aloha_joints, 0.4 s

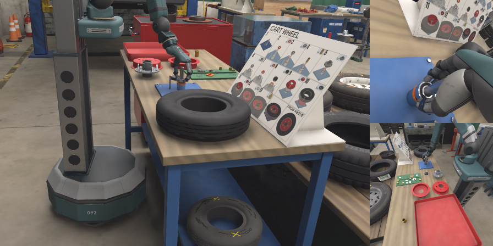R joints 44 40 121 -19 -1, 434 -344 866, -1 -1 -100, 73 -69 0, 32, tips 15 23 124, 24 69 125, 6 71 126. Torso joints 682. Base. Camera 303 -1786 1261, 10 92 -39, 100 -9 5
[0.772, 0.704, 2.118, -0.325, -0.018, 0.33, 0.015, 0.023, 0.124, 0.024, 0.069, 0.125, 0.006, 0.071, 0.126, 0.682, 0.000, 0.000, 0.000]

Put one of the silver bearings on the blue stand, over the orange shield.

[0.772, 0.705, 2.116, -0.323, -0.018, 0.46, 0.015, 0.016, 0.124, 0.024, 0.076, 0.126, 0.007, 0.078, 0.126, 0.682, 0.000, 0.000, 0.000]
